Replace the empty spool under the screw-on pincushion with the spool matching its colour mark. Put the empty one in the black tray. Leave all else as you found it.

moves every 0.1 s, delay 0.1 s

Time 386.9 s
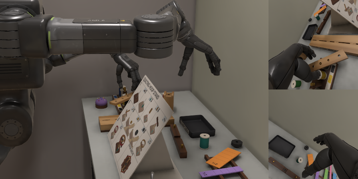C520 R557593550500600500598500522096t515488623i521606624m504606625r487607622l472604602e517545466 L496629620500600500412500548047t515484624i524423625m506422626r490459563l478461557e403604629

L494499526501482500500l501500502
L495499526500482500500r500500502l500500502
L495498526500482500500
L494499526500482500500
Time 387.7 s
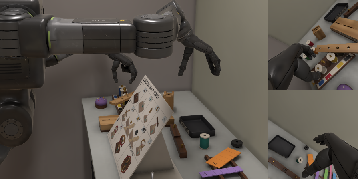C520 R557593550500600500598500522096t515488623i521606624m504606625r487607622l472604602e517545466 L491630641500600500400500500047t515485624i524423625m506422626r490459566l478461560e395605627

L499529502501492500500e498514482
L500528499501494500500
L500522499501495500500
L499512499500497500500
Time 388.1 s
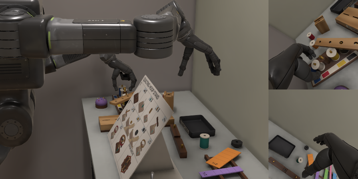C520 R557593550500600500598500522096t515488623i521606624m504606625r487607622l472604602e517545466 L491641643500600500401500487047t515485624i524423625m506422626r490459566l478461560e394610620

hold
L500499499
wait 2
Lt500494500i500506500m500506500
Lt500489500i500511500m500512500
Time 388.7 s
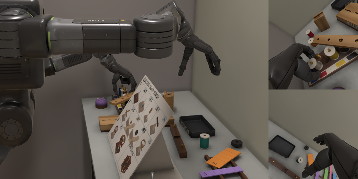C520 R557593550500600500598500522096t515488623i521606624m504606625r487607622l472604602e517545466 L491645643500600500401500485047t515485624i524423625m506422626r490459566l478461560e394611618

L500498499500501500500t500488500i500512500m500513500
Lt500489500i500513500m500513500
L499499499500501500500t500490500i500506500m500506500
L499499499t500499500i500505500
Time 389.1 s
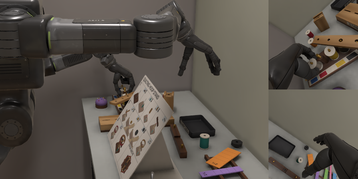C520 R557593550500600500598500522096t515488623i521606624m504606625r487607622l472604602e517545466 L491645643500600500401500486021t515472625i524436626m506436626r490459566l478461560e394611619

Lt501495498i499503499m500504498r500500499l501500499
Lt501489496i499506497m499507496r500500497l501500497
Lt502485495i499506497m499508496
L500499499501499500500t501488497i499504499m500505498r500500497l501500497
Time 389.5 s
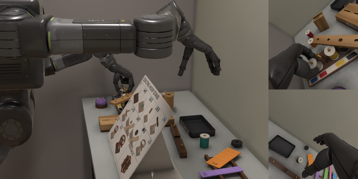C520 R557593550500600500598500522096t515488623i521606624m504606625r487607622l472604602e517545466 L491645643500600500401500486018t515471624i524439625m506438626r490459565l479461559e394611619

Lt501489497i499505499r500500497l501500497
L500496499500499500500t501490497
L499487499r500500497l500500498
L499475499m499506497l500500498
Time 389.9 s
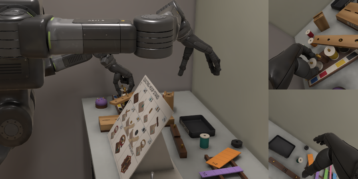C520 R557593550500600500598500522096t515488623i521606624m504606625r487607622l472604602e517545466 L491644643500600500401500485017t515471624i524438626m507438626r490460561l479461555e394611619

L500466499r500499497l500499498
L500462499
L501459498
L504458494m500505498r500499498l500499499
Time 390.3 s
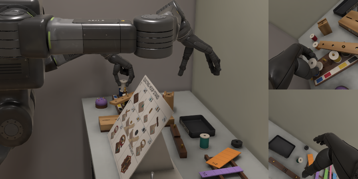C520 R557593550500600500598500522096t515488623i521606624m504606625r487607622l472604602e517545466 L491633643500600500401500485017t515471624i524438625m506438625r490459558l479460553e396609623

L517470482500504500500
L530484469500508500500
L538495462500510500500t500490497r499499499l500499499e538503499
L539498461500511500500t500488497i499506498m500506498e540504495
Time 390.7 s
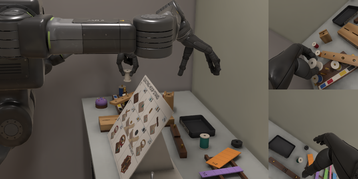C520 R557592550500600500598500522096t515488623i521606624m504606625r487607622l472604602e517545466 L498621637500600500400500490017t515471624i524438625m506438625r490458557l478459552e404606628

L539500460500511500500t500490497i499505498m500505498e541504492
L538500460500510500500t500489497m500506498
L538500460500510499500t501487497i499506498
L538500460500510499500t501485496i499507498m500507497
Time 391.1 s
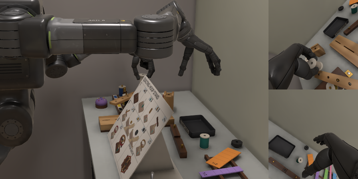C520 R557593550500600500598500522096t515488623i521606624m504606625r487607622l472604602e517545466 L514621621499600500400499505017t514471624i524438625m506438625r489457556l478458551e421607626

L538500460500510499500m500508497
L538500461500510499500i499508498
L540501461499511499500
L541502463500511500500
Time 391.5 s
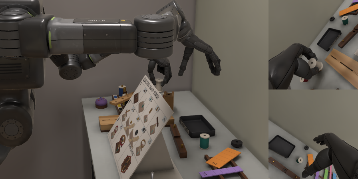C520 R557593550500600500598500522096t515488623i521606624m504606625r487607622l472604602e517545466 L530622605500600500402500519017t514470624i524439625m506438625r489457556l478458551e438607619

L542504466500511500500
L543506468500512499500
L544509470500513499500
L542513473500512499500
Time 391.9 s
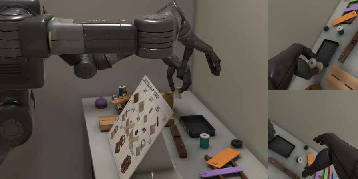C520 R557593550500600500598500522096t515488623i521606624m504606625r487607622l472604602e517545466 L549624591499600500407499535017t514470624i524439625m506438625r489457556l478458551e455602611

L532524479500509499500
L519534487500505499500
L507534495
L501527499
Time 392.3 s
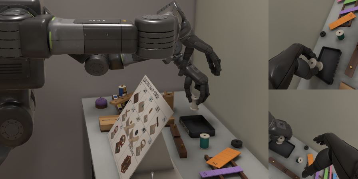C520 R558593550500600500598500522096t515488623i521606624m504606625r487607622l472604602e517545466 L563633583499600501412499548017t514470624i524439625m506438625r489457556l478458551e467597602

L498515501t502488497i499506498m500507497
Lt502490497i499505498m500506497
hold
Lm499505498
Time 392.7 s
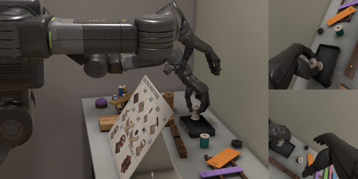C520 R557593550500600500598500522096t515488623i521606624m504606625r487607622l472604602e517545466 L563641583500600500412499548017t515471624i524439625m507438625r489457556l478458551e466598601

hold
L500503499
L500510499
L499515499
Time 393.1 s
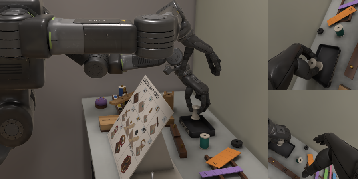C520 R557593550500600500598500522096t515488623i521606624m504606625r487607622l472604602e517545466 L563641583500600500412500548017t515471624i524438625m506438625r489457556l478458551e466598600

L498514500
L499511500
L499508500
L499505499
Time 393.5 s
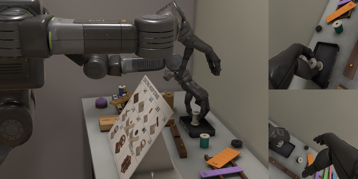C520 R557593550500600500598500522096t515488623i521606624m504606625r487607622l472604602e517545466 L563647583500600500412500548017t515471624i524438625m506438625r489457556l478458551e466599599

hold
Lt500490497
hold
hold
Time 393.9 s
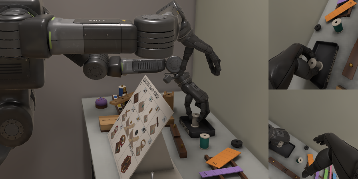C520 R557593550500600500598500522096t515488623i521606624m504606625r487607622l472604602e517545466 L563649583500600500412500548017t515471624i524438625m506438625r489457556l478458551e466600599

hold
hold
L499499500
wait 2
L499498500t500495499i499503499m500503499
L499498500500501500500t500499500i500501500m500501500
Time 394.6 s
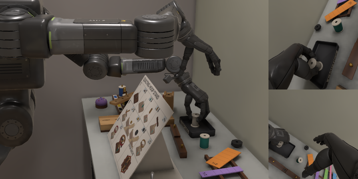C520 R557593550500600500598500522096t515488623i521606624m504606625r487607622l472604602e517545466 L563649583500600500412500548017t514471624i524439625m506438625r489457556l478458551e466600599

Lt500501500i500499500m500499500
L499499500t500501500i500498500m500498500
Lt500502500i500497500m500497500
Lt500502500i500497500m500497500
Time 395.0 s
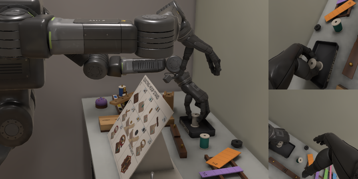C520 R557593550500600500598500522096t515488623i521606624m504606625r487607622l472604602e517545466 L563649583500600500413500549021t514473624i524437625m506436625r489457556l478458551e466599599

Lt500508500i500490500m500490500r500501502l500501503
L499497499500499500500t501512500i500486500m500487500r500502506
L499486499t501509500l501502506
L499473500l500501503
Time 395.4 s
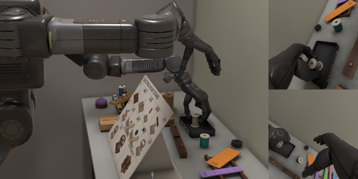C520 R557593550500600500598500522096t515488623i521606624m504606625r487607622l472604602e517545466 L563648583500600500412500548042t515482624i524425625m506425626r490459560l478459554e466599599

L498460505r500500502l500500503
L495456511500499500500r500500502l500500502
L489463526500496500500
L484476539500494500500r500500502
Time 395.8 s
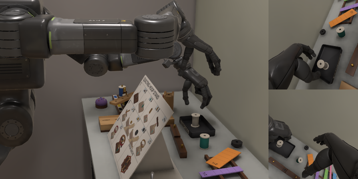C520 R557593550500600500598500522096t515488623i521606624m504606625r487607622l472604602e517545466 L562633586500600500412500547048t515485624i524421625m506422626r490459563l478460558e466598603

L481486548499493500500r500500502l501500501
L480488550499493500500
L480492551500493500500l501500501
L480496550500493500500
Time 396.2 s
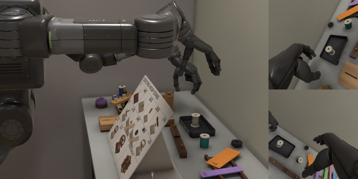C520 R557593550500600500598500522096t515488623i521606624m504606625r487607622l472604602e517545466 L554627606500600500407500538048t515485624i524421625m506422626r490459565l479460559e458598613

L480502550500493500500l500501501
L480505551500493500500
L480507549500493500500
L480508549500493501500
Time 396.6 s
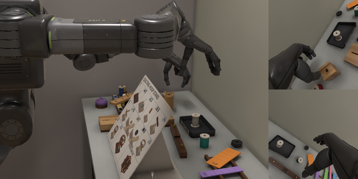C520 R557593550500600500598500522096t515488623i521606624m504606625r487607622l472604602e517545466 L546628627501600499404501528048t515485624i524421625m506422626r490460566l478461560e450598622

L482513544501494501500
L486518535501495500500
L491523521
L497520507
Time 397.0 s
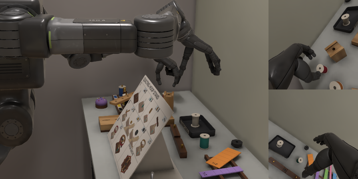C520 R557593550500600500598500522096t515488623i521606624m504606625r487607622l472604602e517545466 L539635644500600500402500520048t515485624i524421625m506422626r490460566l478461560e443597628

L499513499
hold
hold
hold
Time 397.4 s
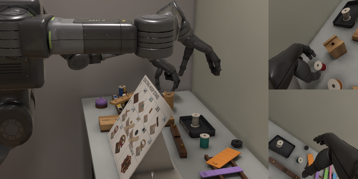C520 R557593550500600500598500522096t515488623i521606624m504606625r487607622l472604602e517545466 L539640645500600500402500520048t515485624i524421625m506422626r490460566l478461560e443598627

hold
L499508499
L500516499
L500520499
L500516500
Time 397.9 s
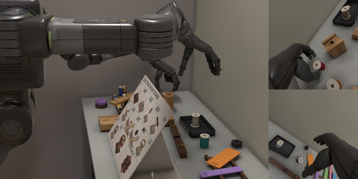C520 R557593550500600500598500522096t515488623i521606624m504606625r487607622l472604602e517545466 L538644645500600500402500520048t515485624i524421625m506422626r490460566l478461560e443599626

L499509499
hold
hold
hold
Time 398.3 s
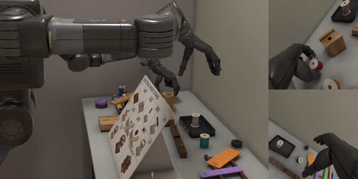C520 R557593550500600500598500522096t515488623i521606624m504606625r487607622l472604602e517545466 L539648645500600500402500520048t515485624i524421625m506422626r490460566l478461560e443600625

hold
Le503503494
Le506507488
Le508509484
Le509508483
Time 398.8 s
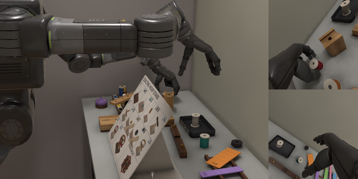C520 R557593550500600500598500522096t515488623i521606624m504606625r487607622l472604602e517545466 L539648645500600500402500520048t515485624i524421625m506422626r490460566l478461560e444601623

Le509506484
hold
hold
hold
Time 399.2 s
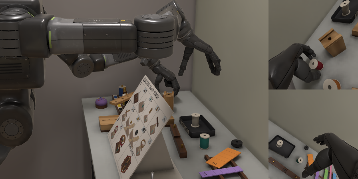C520 R557593550500600500598500522096t515488623i521606624m504606625r487607622l472604602e517545466 L539648645500600500402500520048t515485624i524421625m506422626r490460566l478461560e447604617

Lt500496501i500504500m500505500
Lt500490501i500510500m500510500
L499498499500501500500t500489500i500512500m500512500
Lt500495500i500505500m500501500
Lt500494499i499502500m500503499l501500499
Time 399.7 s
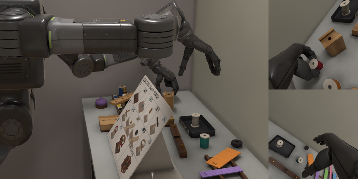C520 R557593550500600500598500522096t515488623i521606624m504606625r487607622l472604602e517545466 L539648645500600500402500521031t515477625i524430625m506431626r490460566l478461560e447604617

Lt501487496i499505498m500507497r500500497l501499497
L500499499500499500500t502479494i499510497m500512496
L500497499t501484496i499508498m500510497r500500497l501500497
L499486499t501484496r500500497l501500498
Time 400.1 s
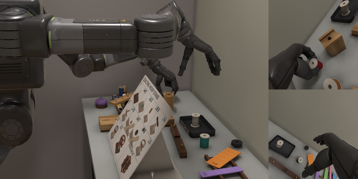C520 R557593550500600500598500522096t515488623i521606624m504606625r487607622l472604602e517545466 L539648645500600500402500521024t516472624i524433625m506432625r490459563l479461557e447604617

L499473499t501484495l501500498
L498460499t501483495i499508498r500500497l500500498
L496453498m500510497l500500498
L485452498500497500500t501483495m500510496r500499497l500500498e494499506
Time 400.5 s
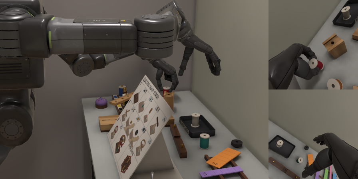C520 R557593550500600500598500522096t515488623i521606624m504606625r487607622l472604602e517545466 L538639645500600500402500520024t516472624i523433625m506432625r490460561l479461555e447603619

L472458499500494500500t501482494m500511496r500499497l500499498e483506505
L459472498500491500500e470515503
L450485498500489500500e461519501
L445494498500488501500r500499499l500499499e455520497
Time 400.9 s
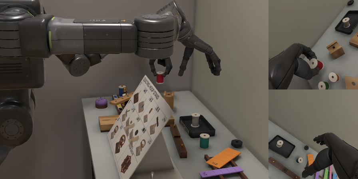C520 R557593550500600500598500522096t515488623i521606624m504606625r487607622l472604602e517545466 L529623644501600500401501513024t516472624i524433625m506433625r490459557l478460552e440605621

L445496498500488501500
L445497498499489500500
L446498498499489500500r500499499
L453502498500490501500
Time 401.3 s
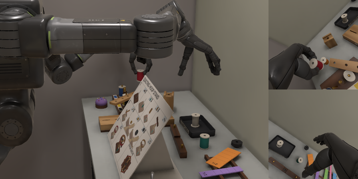C520 R557593550500600500598500522096t515488623i521606624m504606625r487607622l472604602e517545466 L506621644501600500400501496024t516472624i524433625m506433625r490458556l478459551e421612619

L462507498500492501500
L477515498500495501500
L491518499e489507487
L499513499
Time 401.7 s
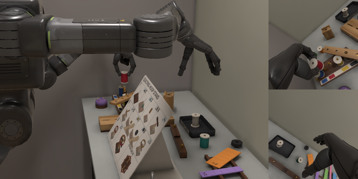C520 R557592550500600500598500522096t515488623i521606624m504606625r487607622l472604602e517545466 L491624643501600500401501484024t516472624i524433625m506433625r490457556l478459551e407616614

L500505499
hold
hold
hold
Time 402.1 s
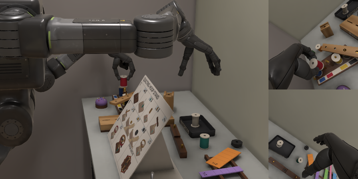C520 R557593550500600500598500522096t515488623i521606624m504606625r487607622l472604602e517545466 L491628643500600500401500484024t516472624i524433625m506433625r490457556l478459551e407617611

hold
hold
L500498499
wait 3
L500500499
L499502499
L499504499
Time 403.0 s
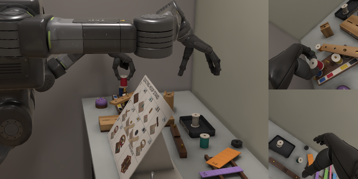C520 R557593550500600500598500522096t515488623i521606624m504606625r487607622l472604602e517545466 L491628643500600500401500484024t516472624i524433625m506433625r490457556l478459551e407617611

L499504500t500482495l500499500
L499504499
L499505499
hold
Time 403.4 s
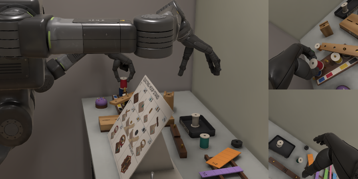C520 R557593550500600500598500522096t515488623i521606624m504606625r487607622l472604602e517545466 L491630643500600500401500484024t515472624i524433625m506433625r490457556l478458551e406618611

L500501499
hold
hold
hold
L499509499
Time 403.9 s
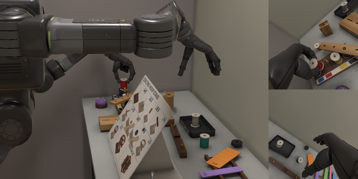C520 R557593550500600500598500522096t515488623i521606624m504606625r487607622l472604602e517545466 L491631643500600500401500484024t515472624i524433625m506433625r490457556l478458551e406618610

L499520499
L499525499
L499522499
L499517499
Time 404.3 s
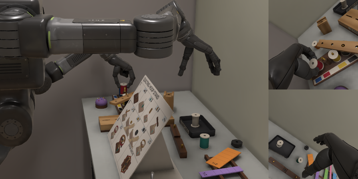C520 R557593550500600500598500522096t515488623i521606624m504606625r487607622l472604602e517545466 L491638643500600500401500484024t515472624i524433625m506433625r490457556l478458551e404619608

L499510499
L500504499
hold
hold
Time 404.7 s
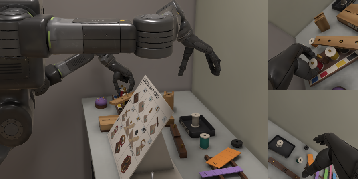C520 R557593550500600500598500522096t515488623i521606624m504606625r487607622l472604602e517545466 L491643643500600500401500484024t515472624i524434625m506433625r490457556l478458551e403619606

Lt501486496i500506499m499509497
L500499499500501500500t500495499i500502500m500503499
Lt500501500i500499500m500499500
L499499499500501500500t500501500i499498500
Lt500501500i500498500m500498500
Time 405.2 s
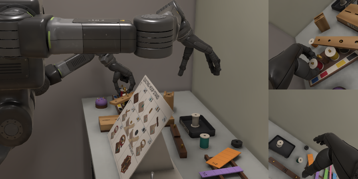C520 R557593550500600500598500522096t515488623i521606624m504606625r487607622l472604602e517545466 L491643643500600500401500485027t515474624i524433625m506432625r490457556l478458551e403619606

L499497499t500502500i500497500m500498500
L500486499500502500500t500506500i500494500m500494500r500501502l500501501
L500474499500505500500t500508500i500493500m500493500r500503503l500500503
L500467498500508500500t500507500r500502506l500501504
